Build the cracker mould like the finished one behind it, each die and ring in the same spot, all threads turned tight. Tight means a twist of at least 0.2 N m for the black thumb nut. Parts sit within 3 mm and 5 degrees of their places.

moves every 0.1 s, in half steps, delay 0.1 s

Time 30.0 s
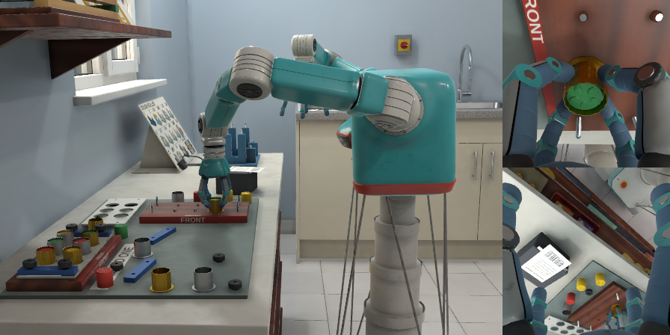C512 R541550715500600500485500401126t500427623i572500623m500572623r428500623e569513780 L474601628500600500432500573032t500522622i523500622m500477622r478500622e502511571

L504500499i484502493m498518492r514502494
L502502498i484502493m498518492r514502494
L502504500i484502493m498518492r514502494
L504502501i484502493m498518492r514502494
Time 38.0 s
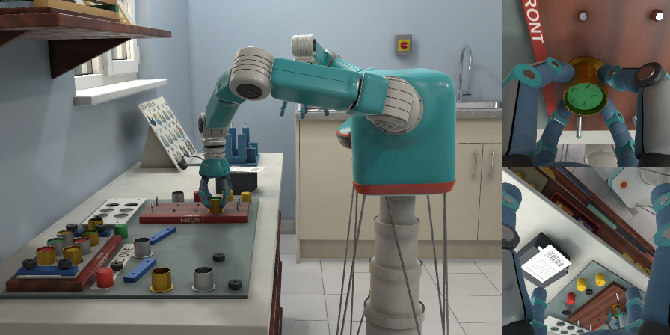C512 R541550715500600500485500401126t500427623i572500623m500572623r428500623e569513780 L474601628499600500432500573032t500522622i523500622m500477622r478500622e502511571

L506496499i484503493m499518492r514503494
L504500499i484503493m499518492r514503494
Li484503493m499518492r514503494
Li485503494m499518492r514503494
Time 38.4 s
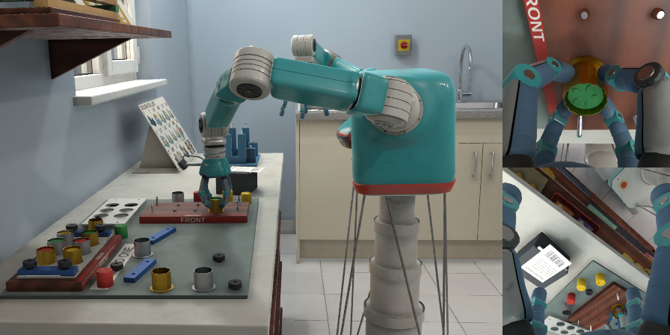C512 R541550715500600500485500401126t500427623i572500623m500572623r428500623e569513780 L474601627499600500432500573032t500522622i523500622m500477622r478500622e502511571

L504500501i485503493m499518492r514503494
Li485503493m499518492r514503494
Li484503493m499518492r514503494
L502494500i485503494m499518492r514503494
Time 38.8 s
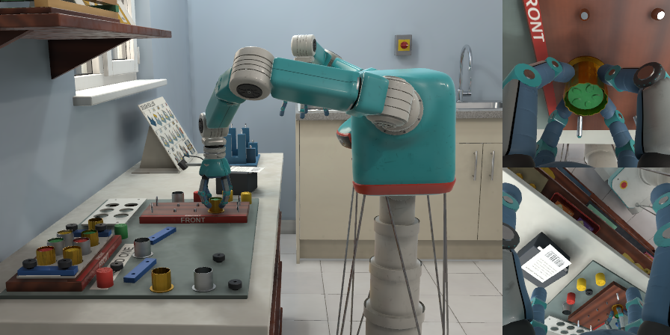C512 R541550715500600500485500401126t500427623i572500623m500572623r428500623e569513780 L474601627499600500432500573032t500522622i523500622m500477622r478500622e502511571

L502482500i485503494m499518492r514503494
L504468501i485503494m499518492r514503494
L504460499i485503494m499518492r514503494
L502460498i485503494m499518492r514503494
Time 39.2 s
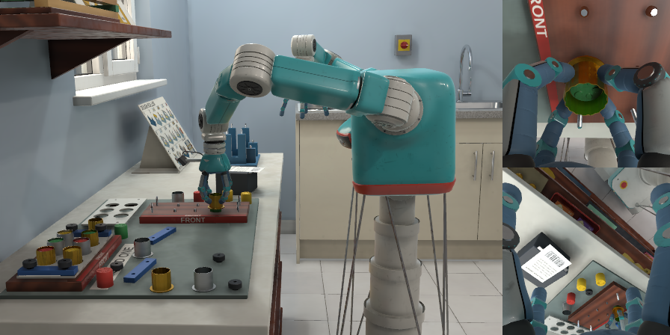C512 R541550715500600500485500401126t500427623i572500623m500572623r428500623e569513780 L474596627500600500432500573032t500522622i523500622m500477622r478500622e503509570

L502464500i485503494m499518492r514503494
L502470500i485503494m499518492r514503494
L502482500i485503494m499518492r514503494
Li485503494m499518492r514503494
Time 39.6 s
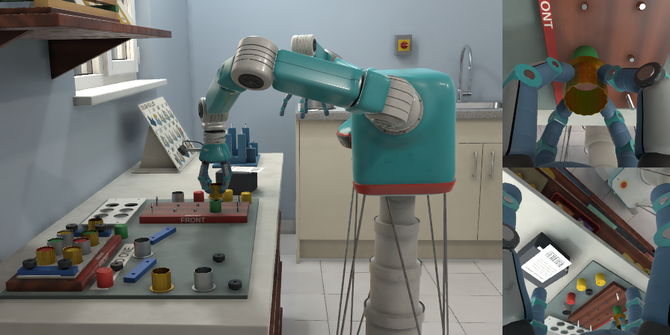C512 R541550715500600500485500401126t500427623i572500623m500572623r428500623e569513780 L474590627500600500432500573032t500522622i523500622m500477622r477500622e503506569

Li485503494m499518492r514503494
Li485503494m499518492r514503494
L500500498i485503494m499518492r514503494
L500510498i485503494m499518492r514503494
L498522498i485503494m499518492r514503494
L500530498i485503494m499518492r514503494
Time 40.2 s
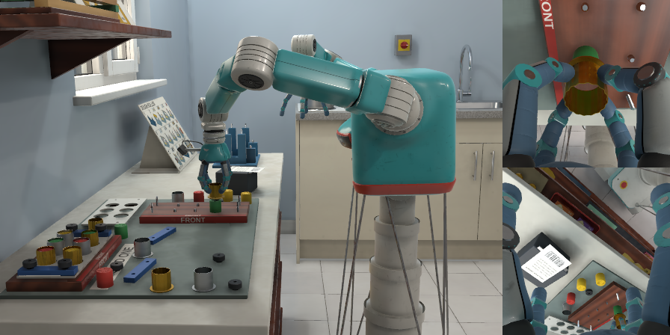C512 R541550715500600500485500401126t500427623i572500623m500572623r428500623e569513780 L474593627500600500432500573032t500522622i523500622m500477622r477500622e503507569

L500532500i485503494m499518492r514503494
L502528500i485503494m499518492r514503494
L502524500i485503494m499518492r514503494
L502518500i485503494m499518492r514503494
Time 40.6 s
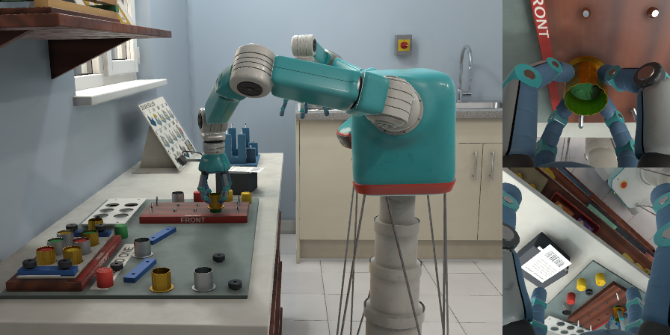C512 R541550715500600500485500401126t500427623i572500623m500572623r428500623e569513780 L474599627500600500432500573032t500522622i523500622m500477622r477500622e502511570

L502512500i485503494m499518492r514503494
L502506498i485503494m499518492r514503494
L502504498i485503494m499518492r514503494
Li485503494m499518492r514503494
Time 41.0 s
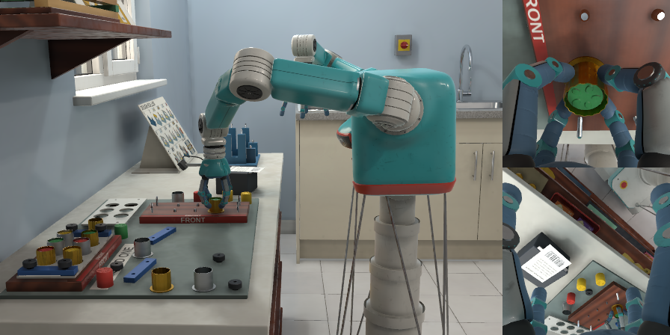C512 R542550715500600500485500401126t500427623i572500623m500572623r428500623e569513780 L474601627500600500432500573031t500522622i523500622m500477622r477500622e502512570

Li485503494m499518492r514503494
Li485503494m499518492r514503494
Li485503494m499518492r514503494
Li485503494m499518492r514503494
L502500498i485503494m499518492r514503494
Li485503494m499518492r514503494
L504498499i485503494m499518492r514503494
L502496496i485503494m499518492r514503494
Li485503493r514503494
L500496498i485503494r514503494
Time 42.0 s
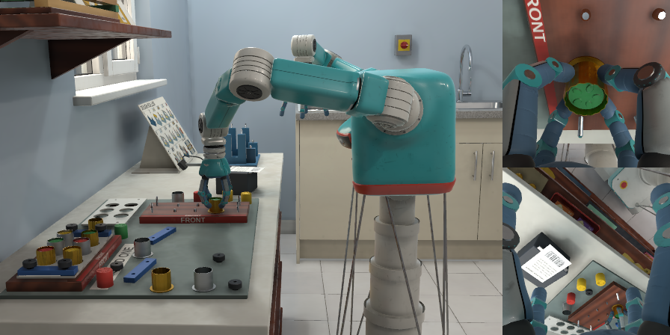C512 R541550715500600500485500401126t500427623i572500623m500572623r428500623e569513780 L474601627500600500432500573032t500522622i523500622m500477622r477500622e502512570

L500494500i485503494r514503494
L500496502i485503494r514503494
L500500502i485503494r514503494
L502502500i485503494r514503494
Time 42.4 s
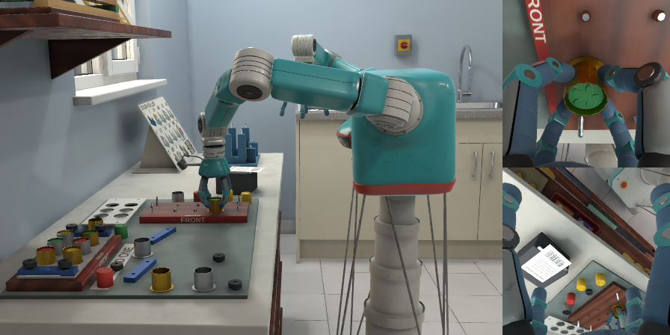C512 R541550715500600500485500401126t500427623i572500623m500572623r428500623e569513780 L474601627500600500432500573031t500522622i523500622m500477622r477500622e502512570

L502502498i485503494r514503494
Li485503494r514503494
L500502500i485503494r514503494
L500500500i485503494r514503494
L502498502i485503494r514503494
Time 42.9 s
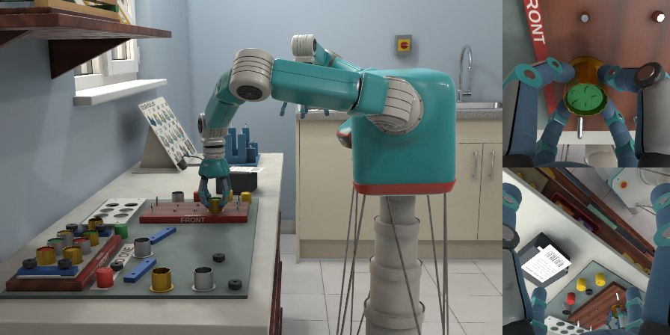C512 R542550715500600500485500401126t500427623i572500623m500572623r428500623e569513780 L474601627500600500432500573032t500522622i523500622m500477622r477500622e502512570

Li485503494r514503494
L506496501i485503494r514503494
L506496501i485503494r514503494
L504496502i485503493r514503494
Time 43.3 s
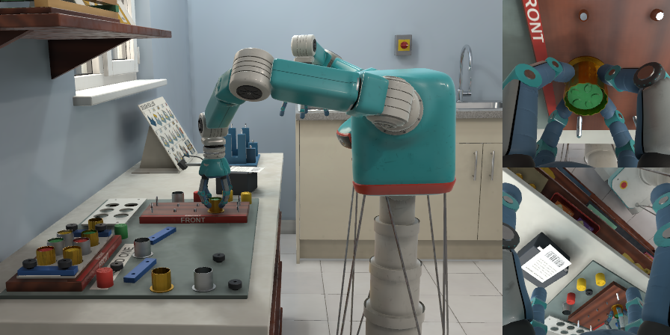C512 R541550715500600500485500401126t500427623i572500623m500572623r428500623e569513780 L474601628500600500432500573032t500522622i523500622m500477622r478500622e502512571

L504494501i485503493r514503494
L504494501i485503493r514503494
Lt500487494i485503494r514503494
L502500500i485503494r514503494
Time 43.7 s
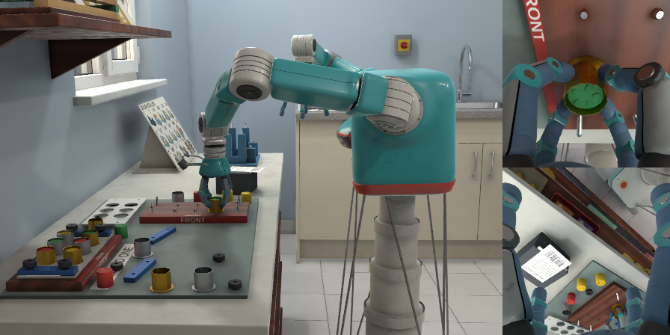C512 R541550715500600500485500401126t500427623i572500623m500572623r428500623e569513780 L474600627500600500432500573032t500522622i523500622m500477622r478500622e502512570

L502502500i485503494r514503494
L502502500i485503494r514503494
L504504501i485503494r514503494
L504502501i485503494r514503494
L506500501i485503494r514503495
L506498499i485503494r514503495
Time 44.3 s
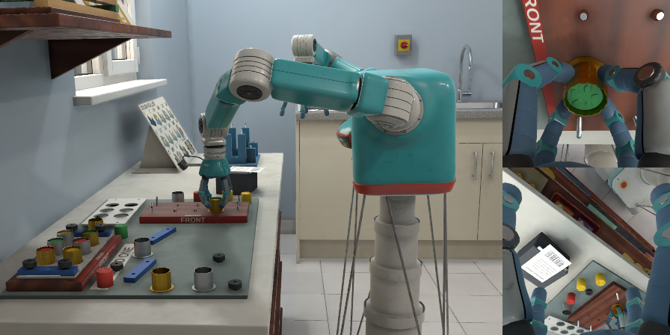C512 R541550715500600500485500401126t500427623i572500623m500572623r428500623e569513780 L474601628499600500432500573031t500522622i523500622m500477622r478500622e502512570

L504498497i484503493r514503494
L502500496i484503493r514503494
L502502498i485503493r514503494
L502502498i485503494r514503494
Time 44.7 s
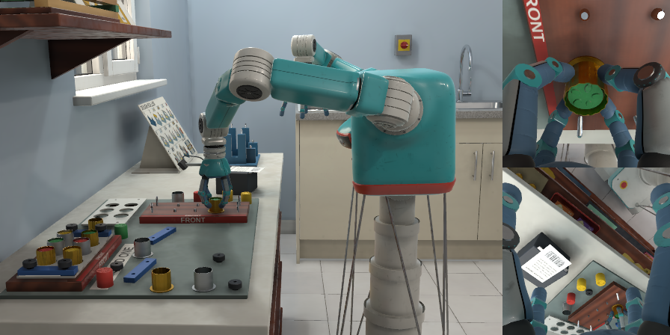C512 R541550715500600500485500401126t500427623i572500623m500572623r428500623e569513780 L474601627500600500432500573031t500522622i523500622m500477622r477500622e502512570

L504504499i485503494r514503494
L504502497i485503494r514503494
L505498495i485503494r514503494
L502500496i485503494r514504494
L502502500i485504494r514504494
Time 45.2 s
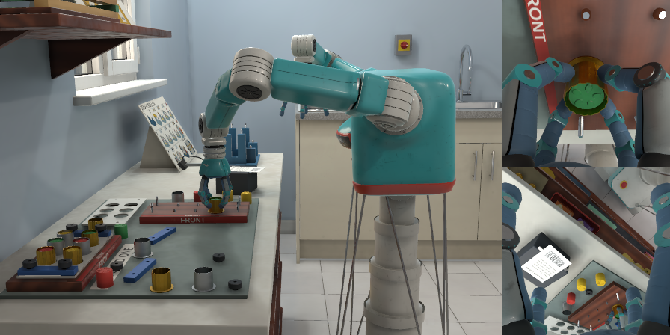C512 R541550715500600500485500401126t500427623i572500623m500572623r428500623e569513780 L474601627500600500432500573031t500522622i523500622m500477622r478500622e502512570

Li485503494r514504494
Li485503494r514504494
L502502498i485503494r514504494
Li485503494r514504494
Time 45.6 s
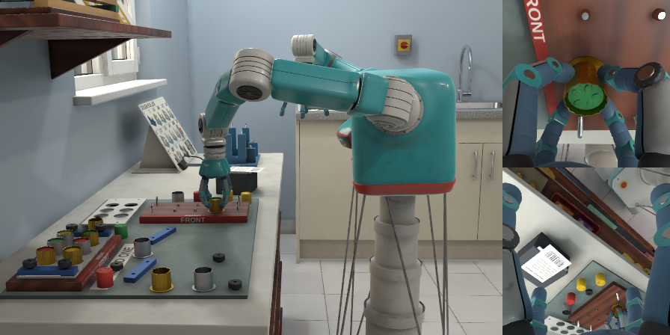C512 R541550715500600500485500401126t500427623i572500623m500572623r428500623e569513780 L474601627500600500432500573031t500522622i523500622m500477622r478500622e502512570

L501500496i485504494r514504494
L501498494i485504494r514504494
L501498496i485504494r514504494
L498496498i485504494r514504494
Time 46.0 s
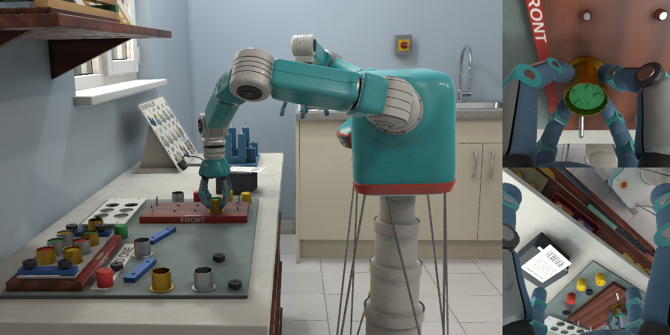C512 R541550715500600500485500401126t500427623i572500623m500572623r428500623e569513780 L474601627500600500432500573031t500522622i523500622m500477622r477500622e502512570

L500496498i485504494r514504494
L502500498i485504494r514504494
Li485504494r514504494
L502502500i485504494r514504494
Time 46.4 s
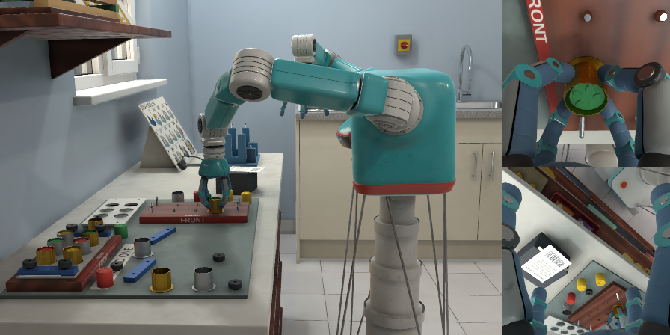C512 R542550715500600500485500401126t500427623i572500623m500572623r428500623e569513780 L474601627500600500432500573031t500522622i523500622m500477622r477500622e502512570

Li485504494r514504494
Li485504494r514504494
L498500500i485504494r514504494
L498500502i485504494r514504494
L499498504i485504494r514504494
L499496506i485504494r514504494
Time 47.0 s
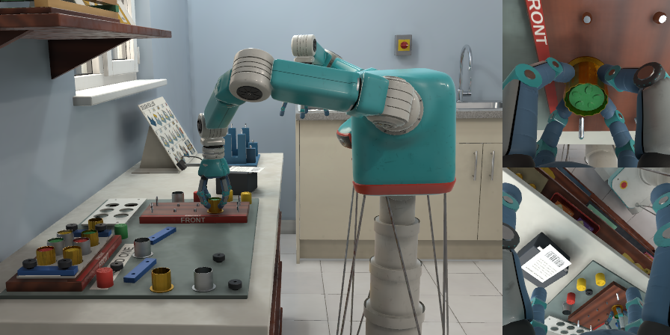C512 R542550715500600500485500401126t500427623i572500623m500572623r428500623e569513780 L473601627500600500432500573031t500522622i523500622m500477622r477500622e502513570

L501496506i485504494r514504494
L503496504i485504494r514504494
L503494504i485504494r514504494
L501496504i485504494r514504494
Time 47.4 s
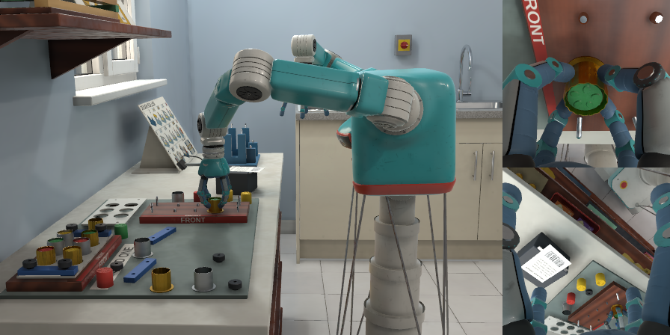C512 R541550715500600500485500401126t500427623i572500623m500572623r428500623e569513780 L474601628500600500432500573032t500522622i523500622m500477622r477500622e502512571

L501498504i485504494r514504494
L502500502i485503494r514504494
L502502500i485503494r514503494
Li485503494r514503494
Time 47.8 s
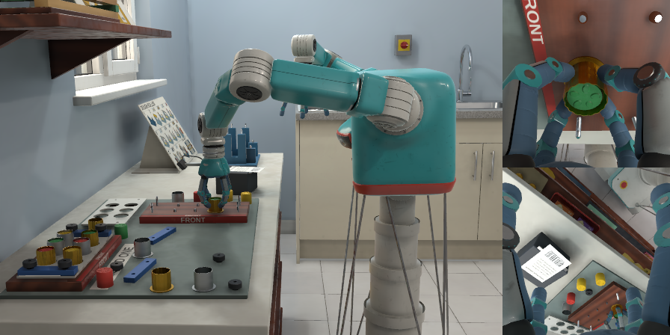C512 R542550715500600500485500401126t500427623i572500623m500572623r428500623e569513780 L474601628500600500432500573031t500522622i523500622m500477622r478500622e502513571

L502504500i485503494r514503494
Li485503494r514503494
Li485503494r514503494
L502502498i485503493r514503494
Li485503493r514503494
Li485503494r514503494
L502498502i485503494r514503494
L504498502i485503494r514503494
L506498503i485503494r514503494
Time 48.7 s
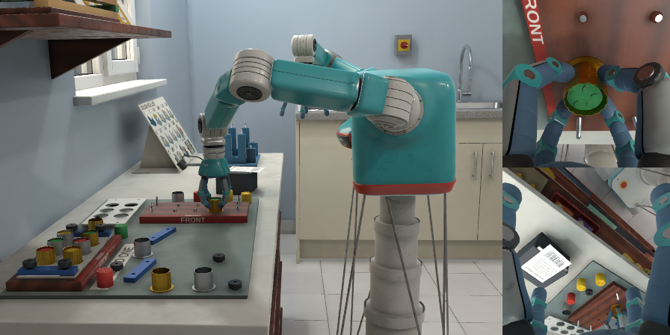C512 R541550715500600500485500401126t500427623i572500623m500572623r428500623e569513780 L474601628500600500432500573031t500522622i523500622m500477622r478500622e502513571

L506496503i485503494r514503494
Li484503494r514503495
L502498500i484503493r514503494
Li484503493r514503494
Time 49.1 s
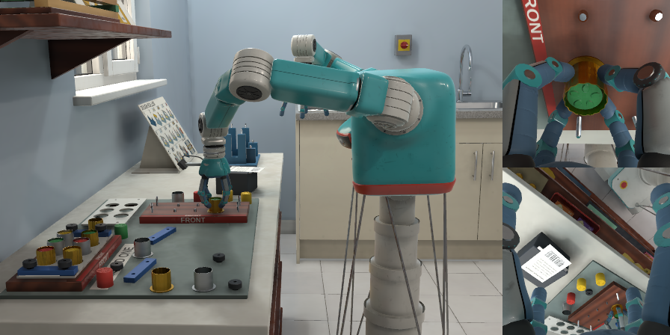C512 R541550715500600500485500401126t500427623i572500623m500572623r428500623e569513780 L474601628500600500432500573031t500522622i523500622m500477622r478500622e502512571

L502500500i484503493r514503494
Li485503494r514503494
L504502501i485503494r514503494
L504502502i485503494r514503494
L506500503i484503493r514503494
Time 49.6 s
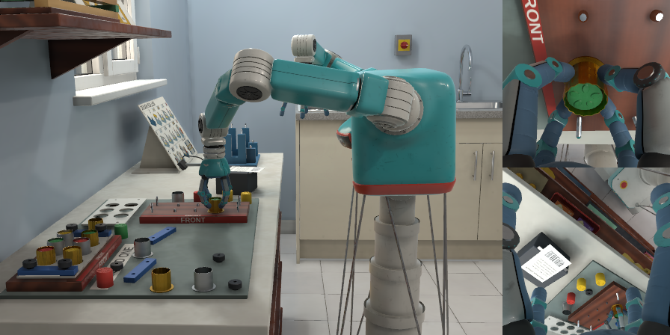C512 R542550715500600500485500401126t500427623i572500623m500572623r428500623e569513780 L474601628500600500432500573031t500522622i523500622m500477622r478500622e502513571

L506498501i484503493r514503494
L504498499i484503493r514503494
L504500499i484503493r514503494
Li485503493r514503494
L502502498i484503493r514503494
Li485503493r514503494
L506500499i485503494r514503494
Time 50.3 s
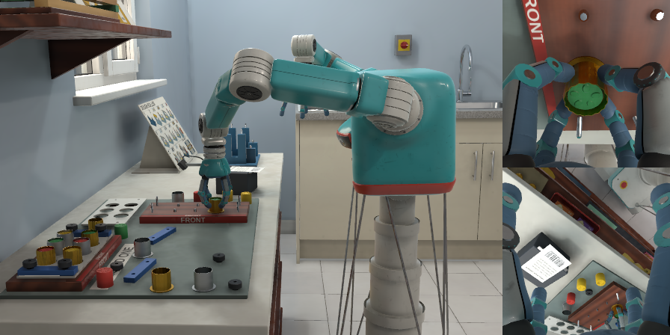C512 R542550715500600500485500401126t500427623i572500623m500572623r428500623e569513780 L474601628500600500432500573031t500522622i523500622m500477622r478500622e502512570

L508498497i485503494r514503494
L508498499t500488494i485503493r514503494
L508498499i484503493r514503494
L506496497t500487494i484503493r514503494
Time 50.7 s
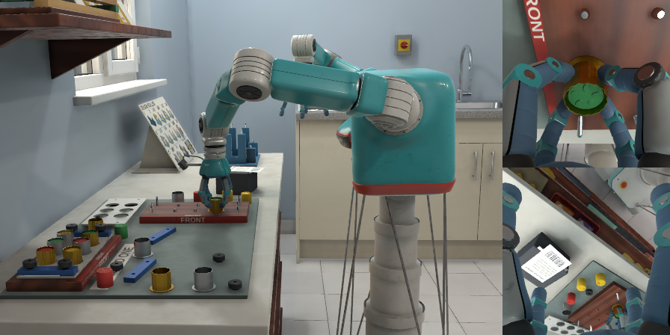C512 R541550715500600500485500401126t500427623i572500623m500572623r428500623e569513780 L474601627499600500432499573032t500523622i523500622m500478622r478500622e502512570

L504498497i484503494r514503495
L502502498i485503494r514504494
Li485503494r514504494
L504502499i485504494r514504494
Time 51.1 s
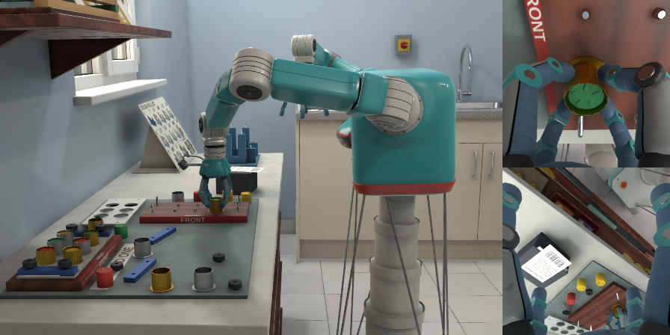C512 R541550715500600500485500401126t500427623i572500623m500572623r428500623e569513780 L474601627499600500432499573032t500522622i523500622m500477622r477500622e502512570

L504504499i485504494r514504494
L502506498i485504494r514504494
L504504499i485504493r514504494
L504502497i485504493r514504494
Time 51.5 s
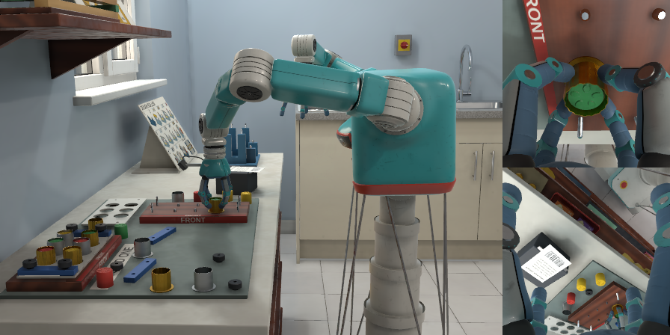C512 R542550715500600500485500401126t500427623i572500623m500572623r428500623e569513780 L474601627499600500432499573031t500522622i523500622m500478622r478500622e502512570

L503500494i485504493r514504494
Li485504494r514504494
L502502496i485504494r514504494
Li485504494r514504494
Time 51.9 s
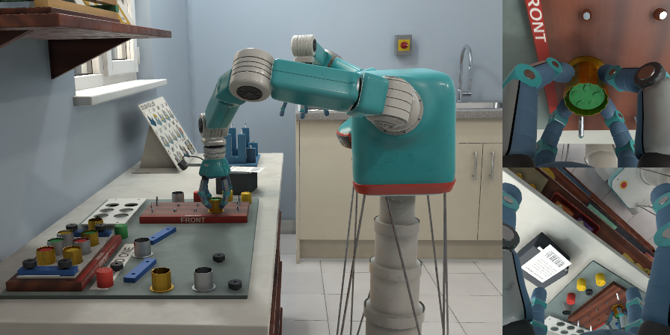C512 R542550715500600500485500401126t500427623i572500623m500572623r428500623e569513780 L474601627500600500432499573031t500522622i523500622m500477622r477500622e502512570

L502504498i485504494r514504494
L504502497i485504494r514504494
L503500494i485504494r514504494
L501500496i485504494r514504494
Li485504494r514504494
L502502496i485504494r514504494
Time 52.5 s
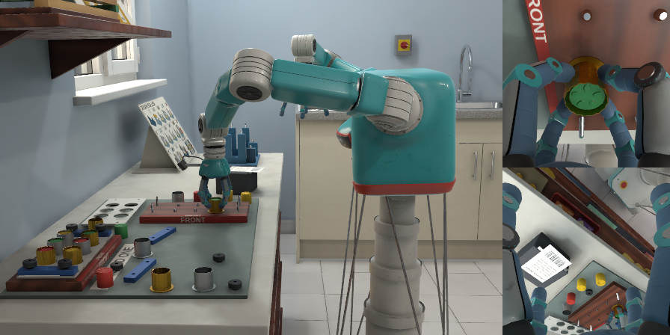C512 R541550715500600500485500401126t500427623i572500623m500572623r428500623e569513780 L474601627500600500432500573031t500522622i523500622m500477622r477500622e502512570

L502504498i485504494r514504494
Li485504494r514504494
L502502496i485504494r514504494
L501500496i485504494r514504494
Li485504494r514504494
Li485504494r514504494
Li485504494r514504494
L500502498i485504494r514504494
Li485504494r514504494
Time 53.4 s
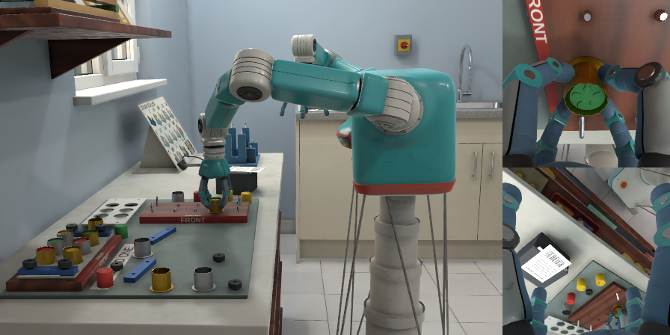C512 R542550715500600500485500401126t500427623i572500623m500572623r428500623e569513780 L474601627500600500432500573031t500522622i523500622m500477622r477500622e502513570

L501500496i485504494r514504494
Li485504494r514504494
L498498498i485504494r514504494
L498496498i485504494r514504494
L498496498i485504494r515504494
L498496500i485504494r515504494
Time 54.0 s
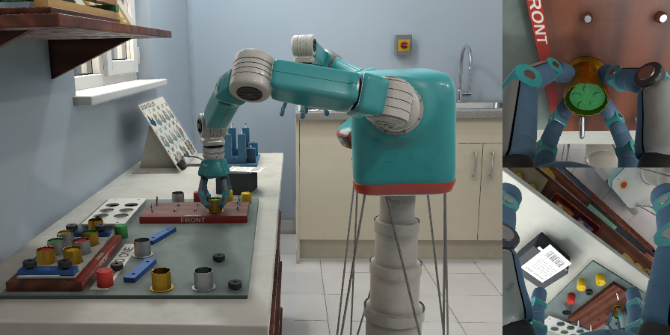C512 R541550715500600500485500401126t500427623i572500623m500572623r428500623e569513780 L473601627500600500432500573032t500522622i523500622m500477622r477500622e502513570

L498494502i485504494r515504494
L500496500i485504494r515504494
L500498498i485504494r515504494
L500500498i485504494r515504494
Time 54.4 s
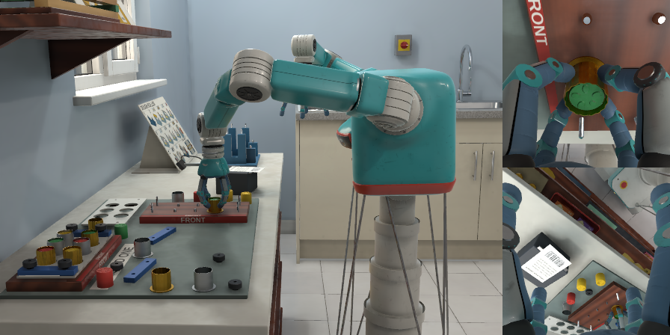C512 R541550715500600500485500401126t500427623i572500623m500572623r428500623e569513780 L473601627500600500432500573032t500522622i523500622m500477622r477500622e502513570

L502502498i485504494r515504494
L502504500i485504494r515504494
Li485504494r515504494
L500502500i485504494r515504494
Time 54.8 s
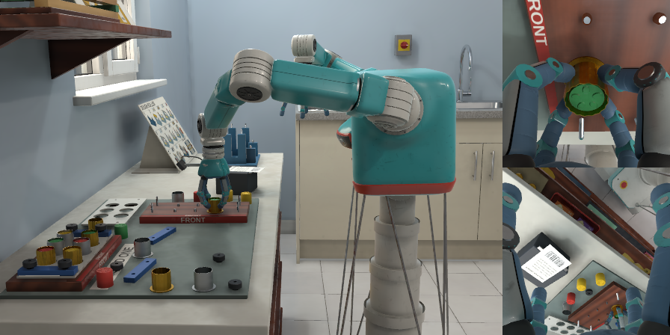C512 R542550715500600500485500401126t500427623i572500623m500572623r428500623e569513780 L473601627500600500432500573031t500522622i523500622m500477622r477500622e502513570

L500500502i485504494r515504494
L501498504i485504494r515504494
Li485504494r515504494
L501496504i485504494r515504494
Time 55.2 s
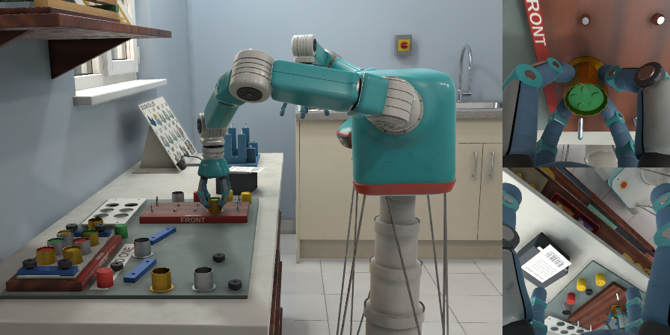C512 R542550715500600500485500401126t500427623i572500623m500572623r428500623e569513780 L473601627500600500432500573031t500522622i523500622m500477622r477500622e501513570

L503496506i485504494r515504494
Li485504494r515504494
L503494504i485504493r514504494
Li485504493r514504494
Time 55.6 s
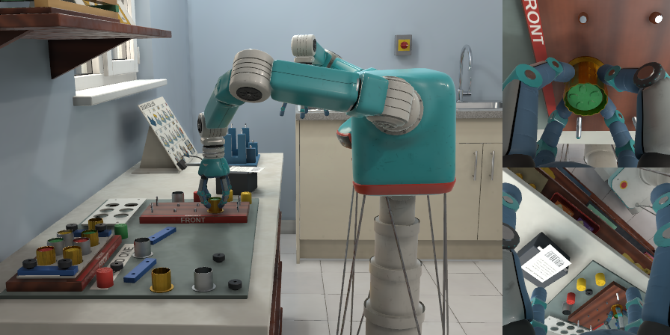C512 R542550715500600500485500401126t500427623i572500623m500572623r428500623e569513780 L473601628500600500432500573031t500522622i523500622m500477622r477500622e501513571

L502498502i485504493r514504494
L502500500i485504493r514504494
L502502500i485504494r514504494
Li485504494r514504494
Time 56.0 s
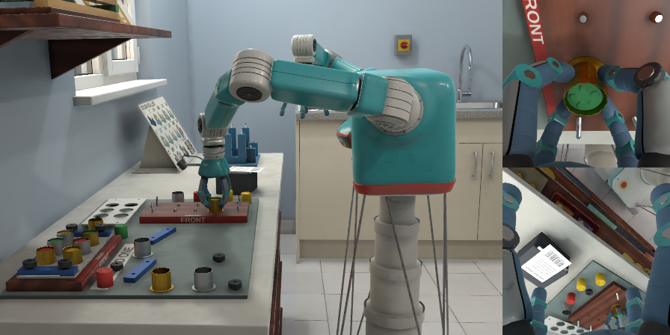C512 R542550715500600500485500401126t500427623i572500623m500572623r428500623e569513780 L474601628500600500432500573031t500522622i523500622m500477622r477500622e501513571

L502502502i485504494r514504494
L503502504i485504494r514504494
L505500505i485504494r514504494
L504498501i485504493r514504494
Li484504493r514504494
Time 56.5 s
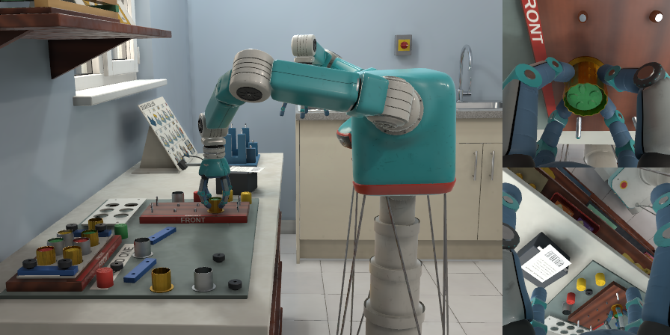C512 R541550715500600500485500401126t500427623i572500623m500572623r428500623e569513780 L474601628500600500432500573031t500522622i523500622m500477622r478500622e501513571

L502500500i485504493r514504494
L502502500i485504493r514504494
Li485504494r514504494
L504502501i485504494r514504494
L506498503i485504494r514504494
L506498501i485504493r514504494
L504500501i484504493r514504494
L502502498i484504493r514504494
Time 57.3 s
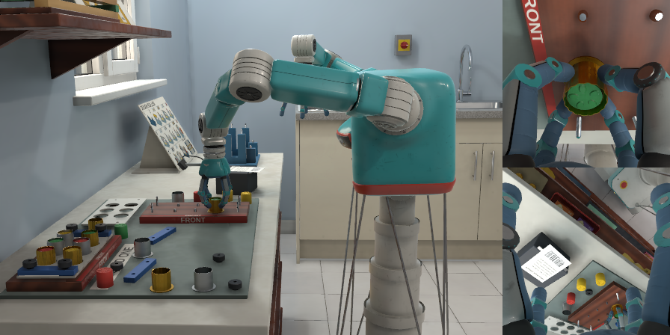C512 R541550715500600500485500401126t500427623i572500623m500572623r428500623e569513780 L474601628500600500432500573031t500522622i523500622m500477622r478500622e502513570

Li485504493r514504494
Li485504493r514504494
Li485504493r514504494
Li485504494r514504494
Li485504494r514504494
L502494500i485504494r514504494
L502482500i485504494r514504494
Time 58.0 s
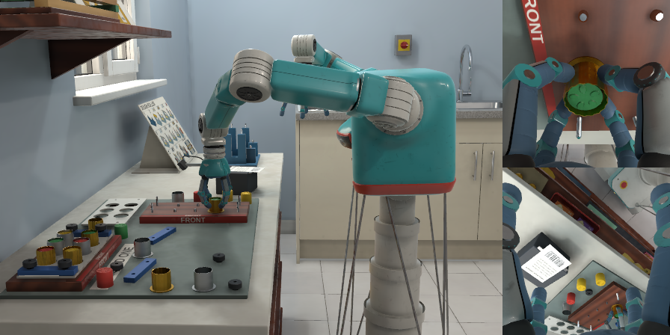C512 R541550715500600500485500401126t500427623i572500623m500572623r428500623e569513780 L474601628500600500432500573031t500522622i523500622m500477622r478500622e502513570

L502468500i485504493r514504494
L502460498i485504493r514504494
L502460498i485504493r514504494
L502462500i485504494r514504494
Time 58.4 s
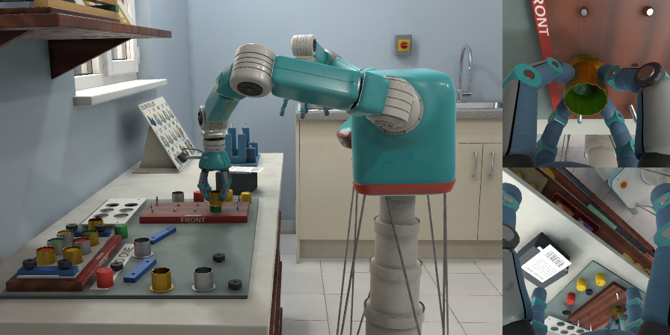C512 R541550715500600500485500401126t500427623i572500623m500572623r428500623e569513780 L474593628500600500432500573031t500522622i523500622m500477622r477500622e503509569

L502468500i485504494r514504494
L502480498i485504494r514504494
Li485504494r514504494
Li485504494r514504494
